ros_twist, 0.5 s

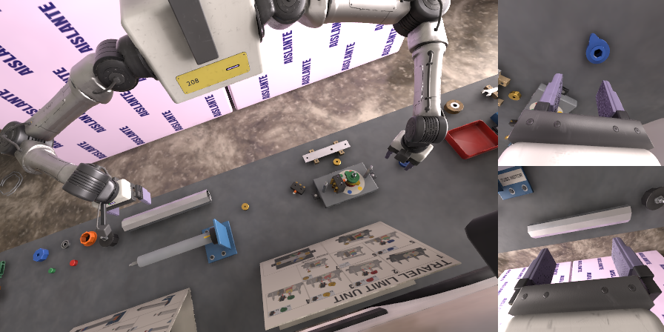R 315 -371 223, 0 0 -100, 0 -100 0, 94. L 414 485 70, -1 0 -100, 88 47 -1, 57. Base. Camera 659 24 851, -46 -3 -89, 28 94 -18

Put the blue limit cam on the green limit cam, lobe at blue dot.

right_twist: {linear: {x: 0.000, y: 0.000, z: 0.000}, angular: {x: 0.00, y: 0.00, z: 0.00}}
right_gripper: {position: 0.094}
left_twist: {linear: {x: -0.003, y: 0.080, z: -0.032}, angular: {x: 0.01, y: -0.01, z: 0.18}}
left_gripper: {position: 0.057}
cmd_vel: {linear: {x: 0.000, y: 0.000}, angular: {z: 0.000}}
